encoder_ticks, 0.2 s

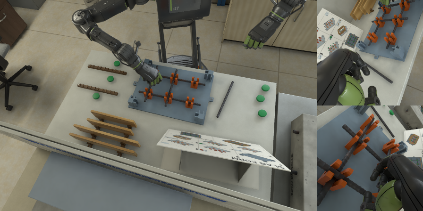R joints 76 69 -84 116 92 -49 -27, 430 -211 60, 12 -4 -99, 37 93 0, 12, tips 17 28 107, 18 66 108, 7 43 74, -10 40 66, -22 39 59. L joints 71 70 -45 113 106 -82 -17, 405 255 221, 0 0 -100, -49 87 0, 12, tips 17 -28 106, 17 -67 108, 6 -44 74, -10 -40 66, -22 -39 59. Torso joints 348. Base. Camera 995 -144 916, -45 -5 -89, 8 99 -9
2917,2830,1094,3372,3093,1486,1740,12,17,28,107,18,66,108,7,43,74,-10,40,66,-22,39,59,2854,2841,1541,3337,3253,1112,1856,12,17,-28,106,17,-67,108,6,-44,74,-10,-40,66,-22,-39,59,348,0,0,2048

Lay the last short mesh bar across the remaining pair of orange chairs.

2957,2757,1080,3369,3038,1469,1852,12,17,28,107,18,67,108,7,43,74,-10,41,66,-21,39,60,2907,2818,1547,3310,3269,1062,1874,13,17,-27,106,17,-66,108,6,-44,75,-10,-41,65,-21,-39,60,352,0,0,2048
